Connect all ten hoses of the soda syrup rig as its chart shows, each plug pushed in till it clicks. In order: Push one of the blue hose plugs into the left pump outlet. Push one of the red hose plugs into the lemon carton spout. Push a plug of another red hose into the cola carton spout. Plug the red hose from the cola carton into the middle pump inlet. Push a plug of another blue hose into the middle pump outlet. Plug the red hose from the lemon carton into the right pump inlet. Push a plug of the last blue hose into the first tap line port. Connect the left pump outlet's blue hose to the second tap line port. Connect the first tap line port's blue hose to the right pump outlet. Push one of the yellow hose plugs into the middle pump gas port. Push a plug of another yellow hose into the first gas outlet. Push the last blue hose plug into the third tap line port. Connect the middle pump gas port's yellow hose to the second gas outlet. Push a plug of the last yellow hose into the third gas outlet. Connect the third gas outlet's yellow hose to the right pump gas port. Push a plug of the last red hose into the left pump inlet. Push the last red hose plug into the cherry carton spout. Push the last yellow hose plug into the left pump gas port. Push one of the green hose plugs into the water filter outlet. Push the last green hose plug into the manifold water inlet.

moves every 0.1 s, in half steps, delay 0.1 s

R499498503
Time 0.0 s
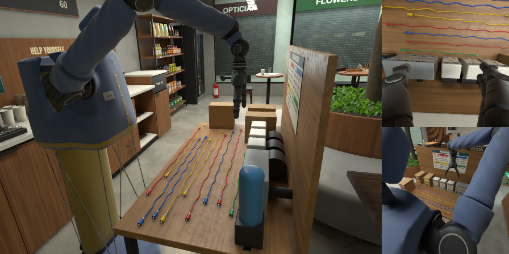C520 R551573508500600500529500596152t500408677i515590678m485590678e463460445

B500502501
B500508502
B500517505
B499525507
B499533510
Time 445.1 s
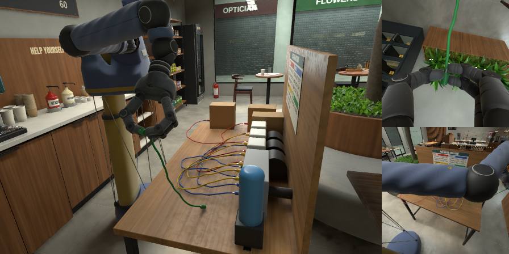C520 R468553383481576437598507480005t500486657i515513659m485515660e389491489

R494492508e508486500
R496490508
R496490508
R499488509
R497490509
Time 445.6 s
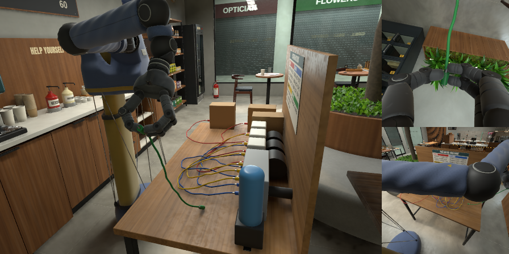C520 R468552383481576437598507480005t500486657i515513659m485515660e388489489

R495492510
R490492509
R491490511
R493490513
R496490514
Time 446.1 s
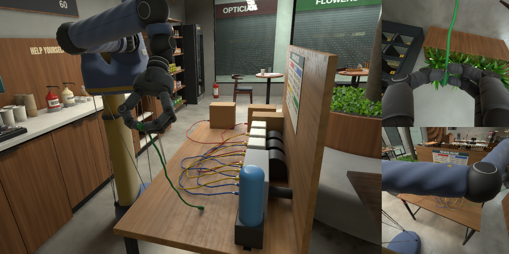C520 R467550384482576437598506480005t500486657i515513659m485515660e387488489

R493490513
R493490513
R493490511e509478501
R493490511e509466501
R495488510498500501500e505466503
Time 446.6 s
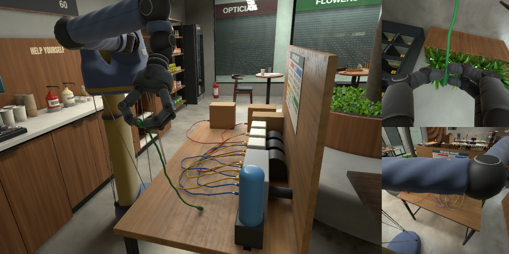C520 R467549386481576437598507480005t500486657i515513659m485515660e386484489

R497484509e508470500
R500480513e508474500
R500480513e508478500
R497488511e506490500
R495490510e508498498
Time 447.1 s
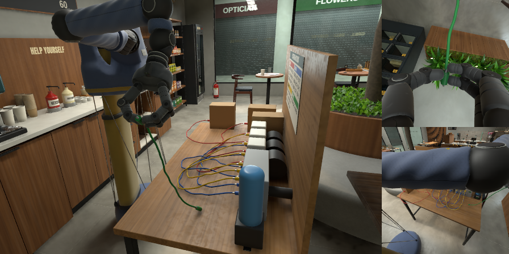C520 R466547388481575436598508479005t500486657i515513659m485515660e385477489

R494490508e506500498
R496488508e504494501
R497490509e506496500
R495490510e504496501
R495488510e506500498
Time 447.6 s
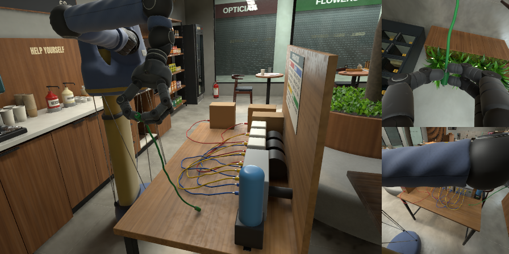C520 R466545389481575436598507480005t500486657i515513659m485515660e384474490

R495488510e506502498
R497488509e506496500
R494490508e508496500
R495490510e504498501
R497490509e506504498
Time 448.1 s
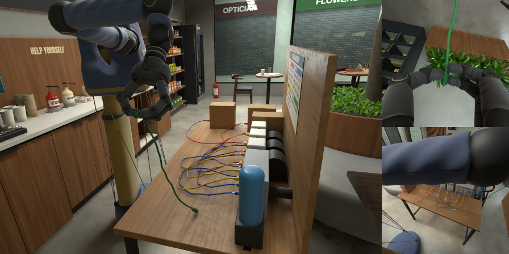C520 R465544391481575436598507480005t500486657i515513659m485515660e383470490

R495488512e506500498
R489476531e495468506
R480460557498500501500e484430515
R475456567e483418520
R479462561e489426520
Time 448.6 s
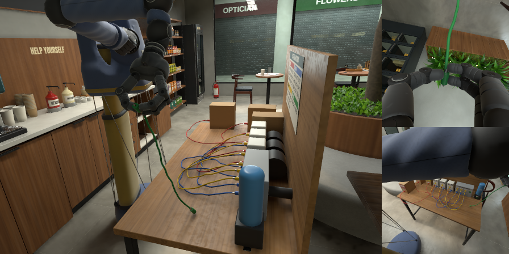C520 R463540397481574436598507480005t500486657i515513659m485515660e380461492

R485474545e498450513
R489484533e501466510
R490486535e503454516
R486480548e504428526
R482470569e508400539
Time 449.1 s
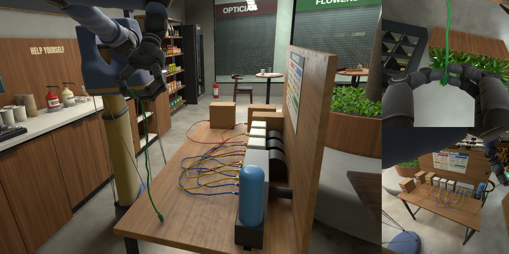C520 R460534408481574435598507480005t500486657i515513659m485515660e377444498

R479464588e515382554
R480464605e525374566
R483468614e533374573
R486474617e537390570
R490482616504502499500e520430550
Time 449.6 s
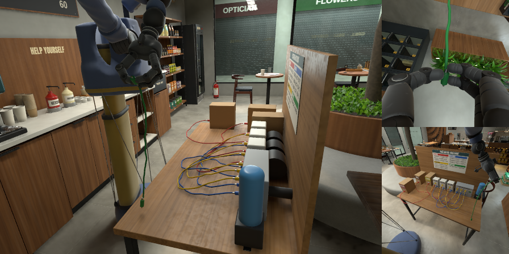C520 R456527431481573435598507480005t500486657i515513659m485515660e381411514

R495488613e505464530
R498492609e503480518
R500494609
R503496610e526472523
R506494605e547452542
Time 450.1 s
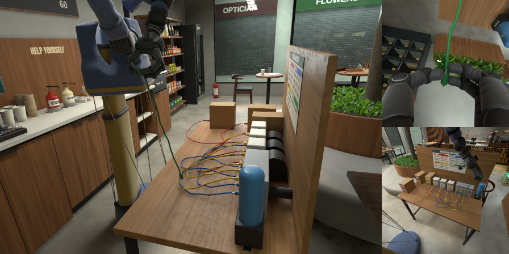C520 R455524459481574435598507479006t500486657i515513659m485515660e384397525

R506494601e545458538
R505496589e529478520
R502498568
R499498544
R498498528
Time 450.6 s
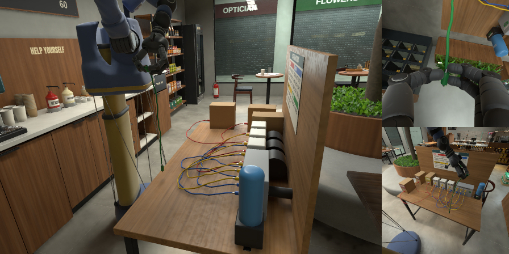C520 R456524483481574435598507479006t500486657i515513659m485515660e393387534

R498496515
R499496509
hold
hold
hold
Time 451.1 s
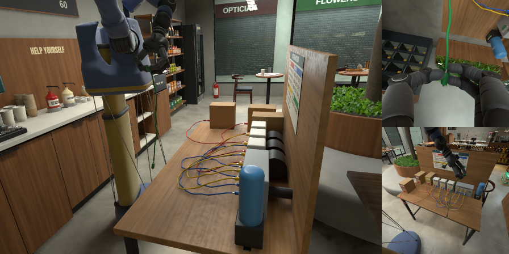C520 R456524486481574436598507479005t500486657i515513659m485515660e394387534

hold
hold
hold
hold
hold
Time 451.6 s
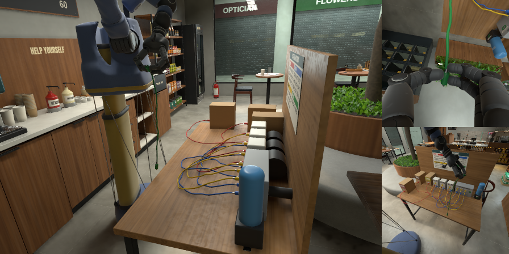C520 R456524486481574436598507479005t500486657i515513659m485515660e394387534

hold
hold
hold
hold
hold
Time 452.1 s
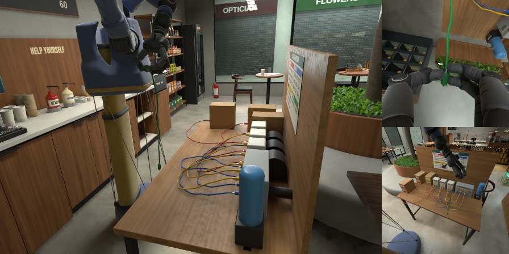C520 R456524486481574436598507479005t500486657i515513659m485515660e394387534

hold
hold
hold
hold
hold
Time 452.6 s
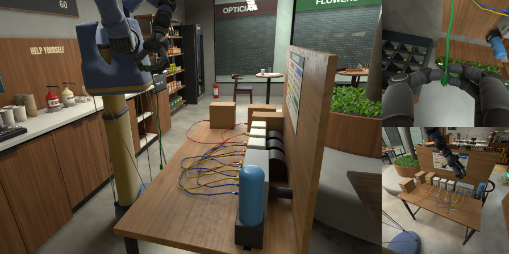C520 R456524486481574436598507479005t500486657i515513659m485515660e394387534

hold
hold
hold
hold
hold
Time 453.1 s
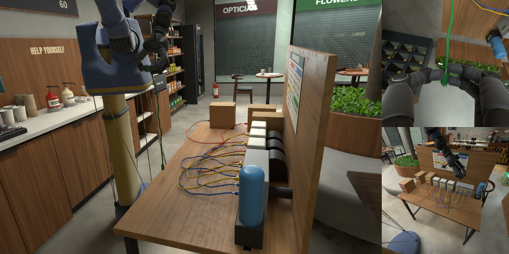C520 R456524486481574436598507479005t500486657i515513659m485515660e394387534

hold
hold
hold
hold
hold
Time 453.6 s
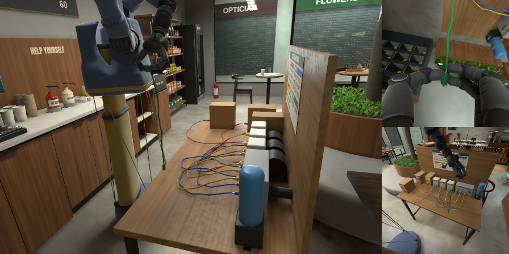C520 R456524486481574436598507479005t500486657i515513659m485515660e394387534

hold
hold
hold
hold
hold
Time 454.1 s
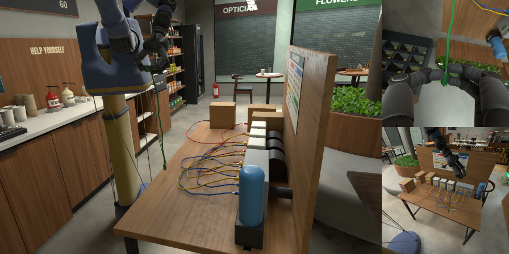C520 R456524486481574436598507479005t500486657i515513659m485515660e394387534

hold
hold
hold
hold
hold
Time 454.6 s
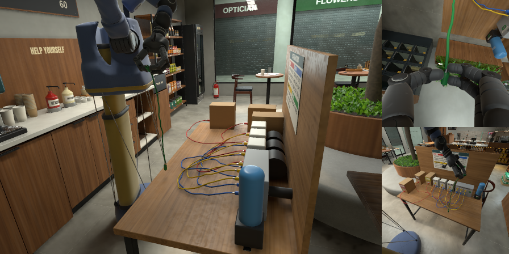C520 R456524486481574436598507479005t500486657i515513659m485515660e394387534

hold
hold
hold
hold
hold
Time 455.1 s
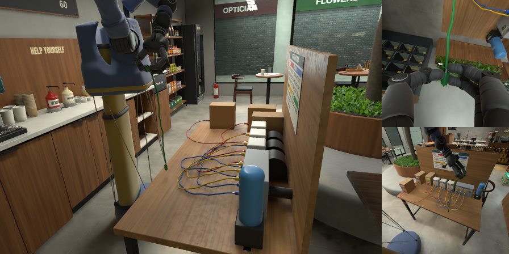C520 R456524486481574436598507479005t500486657i515513659m485515660e394387534

hold
R498502501
R498508494
R499520484
R500528475
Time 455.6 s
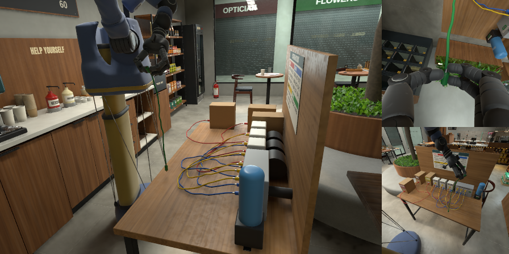C520 R456526485481574436597507479005t500486657i515513659m485515660e394388533

R499534463
R494532454
R484524442e483530472
R474514431501500497500e470526478
R470506425e459526477
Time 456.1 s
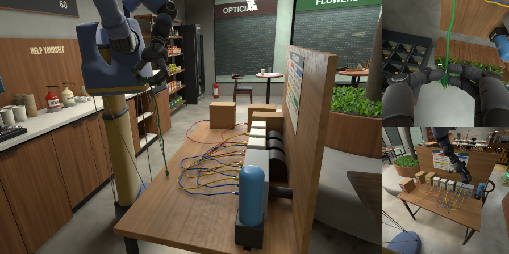C520 R455534472480575436597508479005t500486657i515513659m485515660e394394527

R467502422501498497500e457526478
R470502424502498499500
R473502427
R477502438
R481500452501500497500
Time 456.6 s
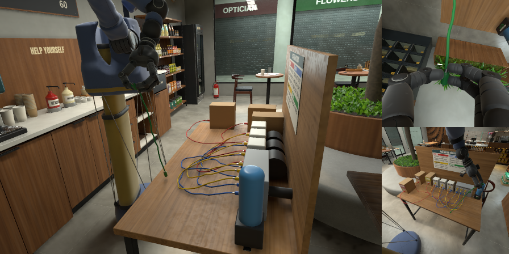C520 R449536451481576438598508479005t500486657i515513659m485515660e385399523

R486496469
R489496485
R492496496
R496496501
hold
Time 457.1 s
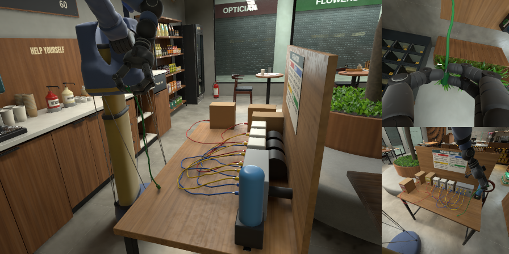C520 R446537445482577439598507479005t500486657i515513659m485515660e381401522

hold
hold
hold
hold
hold
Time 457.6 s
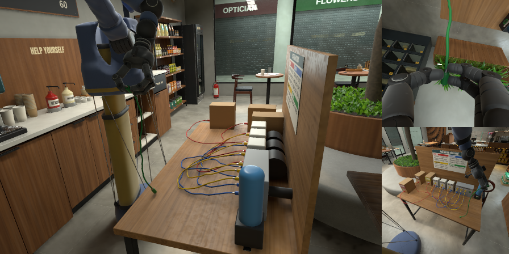C520 R446537445482577439598507479006t500486657i515513659m485515660e381401522

hold
hold
hold
hold
hold
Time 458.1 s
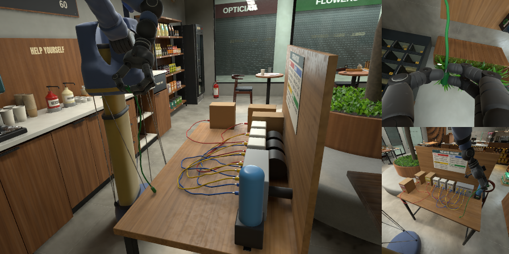C520 R446537445482577438598507479006t500486657i515513659m485515660e381401522

hold
hold
hold
hold
hold
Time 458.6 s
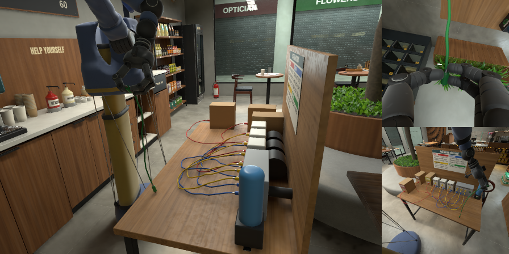C520 R446537445482577438598507479006t500486657i515513659m485515660e381401522

hold
hold
hold
hold
R499492509
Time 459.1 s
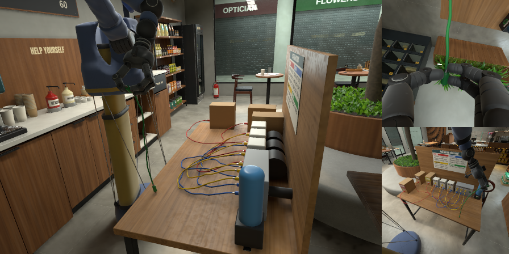C520 R446537445482577438598507479006t500486657i515513659m485515660e381401522

R500484515498500501500
R502472527496500501500
R505462536496500501500
R509458550496500501500e512478519
R512458559e517476522
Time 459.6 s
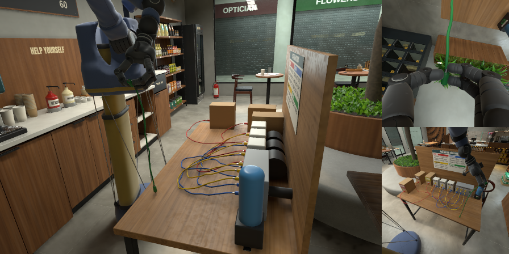C520 R448531450481575437598507479005t500486657i515513659m485515660e381398524

R516470572498500501500e522480518
R518482578
R519494580
R520498578
R516502571
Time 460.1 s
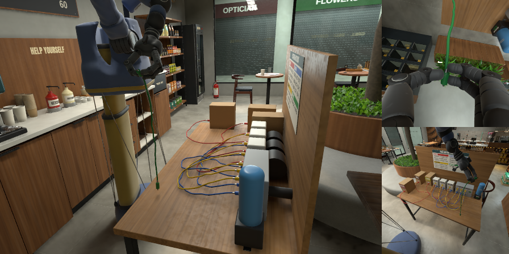C520 R452526469481574435598507479005t500486657i515513659m485515660e386391530

R512506559
R505512536
R500518515504500499500
R490524488
R483530466504500499500e488528474
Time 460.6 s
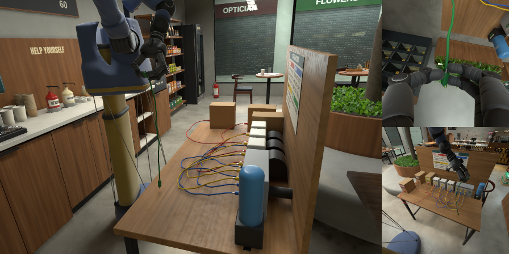C520 R455530479481575436598507479005t500486657i515513659m485515660e392391530

R476534445506500498500e480534471
R474538431506500498500
R473542420506500498500
R472550417506498498500
R471552415505496496500
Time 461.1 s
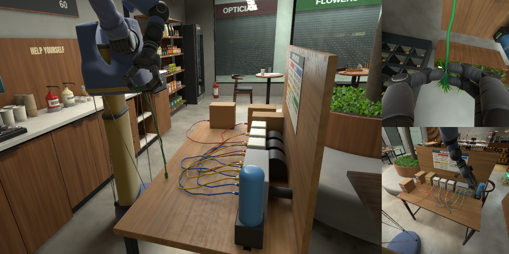C520 R449541461481578440598508479006t500486657i515513659m485515660e387399523

R473556414505496496500e475552462
R478560415507496496500e484554461
R480564414510494497500
R484568415511492496500
R486572416511490495500
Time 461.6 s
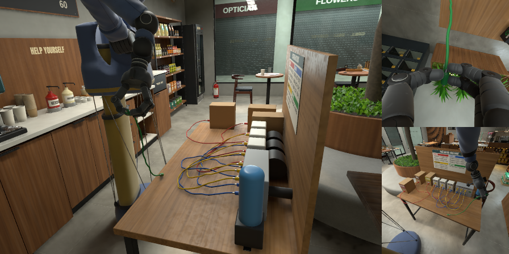C520 R444558438485583446598507483006t500486657i515513659m485515660e381411514

R492576421513488494500
R499580423513484496500
R511582427513480496500
R521586433515476495500e522584457
R532588440516470497500
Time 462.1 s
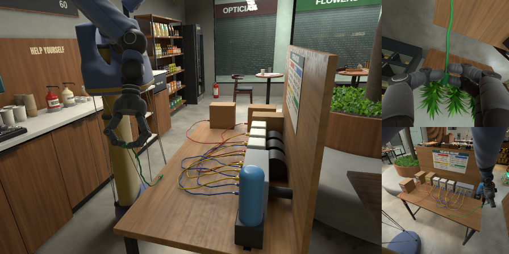C520 R445580417494590456600506497006t500486657i515513659m485515660e381428504

R538588446516466497500
R547588456516464497500
R551588463516462499500
R559586473515458502500
R564582482513456502500
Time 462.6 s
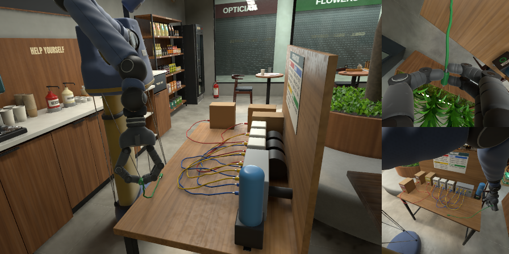C520 R458604405505596471596504528006t500486657i515513659m485515660e389451494

R565578494511456503500
R564570503511458503500
R553556509509464503500
R540542508505472503500
R534532508503476503500
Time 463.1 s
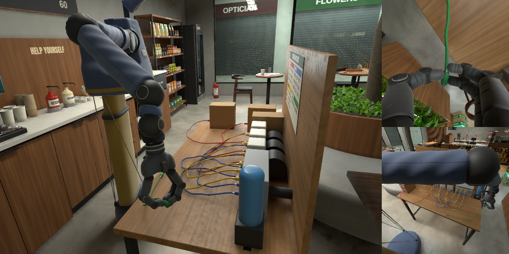C520 R474623404509598484579502561005t500486657i515513659m485515660e397481489

R531530511503478503500
R528530516503480503500e526654511
R529526514503480503500e541632519
R528526514503480503500e555616521
R531522513503480503500e568596525
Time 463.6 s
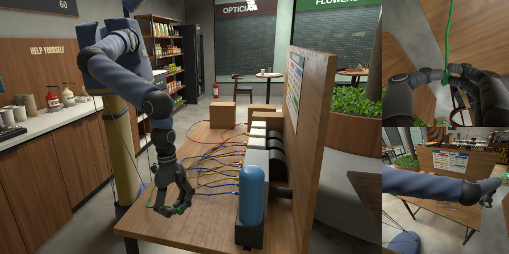C520 R482632405509599490566502575005t500486657i515513659m485515660e400511490

R533526517501478504500e579586524
R538526515501476504500e589570529
R541528517501476504500e597556530
R543526518501474504500e604544532
R546524519499472503500e606538532
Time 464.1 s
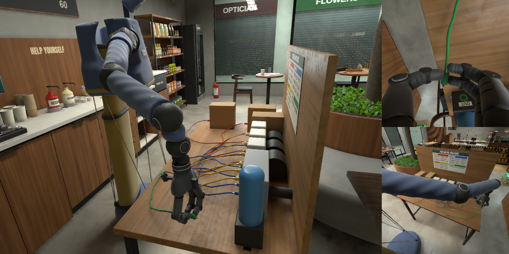C520 R493640409508600495549501587005t500486657i515513659m485515660e416529496

R549526522499472503500e611526534
R546526521499472503500e616512537
R546520519499474503500e618496536
R536514516499482503500e613478534
R530508509496488501500e590472526
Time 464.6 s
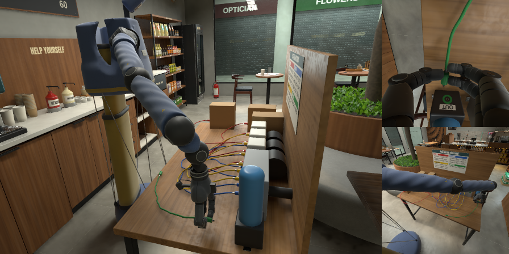C520 R506648412507600498526500597006t500486657i515513659m485515660e439534504

R526506509496492501500e556482518
R526506509496494501500e527500513
R528506504e514512510
R532506496e512518511
R529502497498500501500e507522510
